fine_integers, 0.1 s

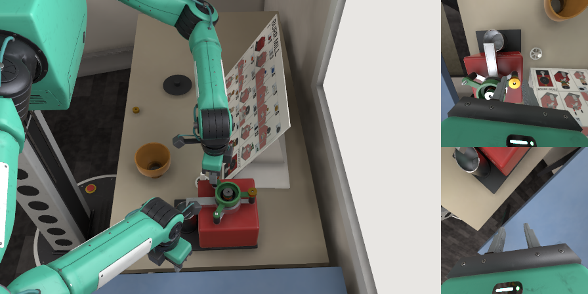R 352 -406 922, 0 -1 -100, 81 -58 0, 41. L 466 -163 929, -1 0 -100, 20 98 -1, 33. Base. Camera 457 -802 1887, 2 61 -79, 100 -3 0
35175,-40641,92203,27858,14368,-70,4075,46556,-16291,92891,-3092,-31166,66,3335,0,0,0

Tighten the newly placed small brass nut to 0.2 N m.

35174,-40661,92189,27854,14365,-72,4075,46539,-16331,92923,4413,-31010,94,3335,-3,5,2
